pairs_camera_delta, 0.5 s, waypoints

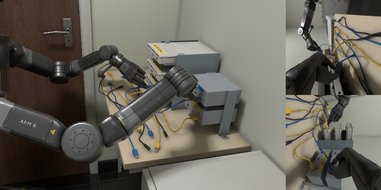R 181 8 917, 64 48 60, -32 -55 78, 4, tips 14 32 126, 16 57 127, 6 45 63, -10 43 57, -22 41 51. L 7 -42 1161, 76 52 39, -22 -36 91, 3, tips 13 -34 125, 17 -59 127, 6 -45 63, -10 -43 57, -22 -42 52. Base. Camera 576, 4 -89 -46

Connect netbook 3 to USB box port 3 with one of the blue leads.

R: position x=+4 y=+1 z=+1 rotation rx=-0.1 ry=+0.2 rz=-0.1 grip=-4 thumb thumb_x=+3 thumb_y=+25 thumb_z=-9 index index_x=+4 index_y=-24 index_z=-9 middle middle_x=+0 middle_y=+0 middle_z=+0 ring ring_x=+0 ring_y=+1 ring_z=+0 little little_x=+0 little_y=+0 little_z=+0 | L: position x=+4 y=+0 z=+3 rotation rx=+0.0 ry=-0.1 rz=-0.1 grip=-3 thumb thumb_x=+3 thumb_y=-23 thumb_z=-9 index index_x=+3 index_y=+23 index_z=-9 middle middle_x=+0 middle_y=+0 middle_z=+1 ring ring_x=+0 ring_y=-1 ring_z=-1 little little_x=+0 little_y=+0 little_z=-1 | base forward=+0 left=+0 turn_left=+0.0
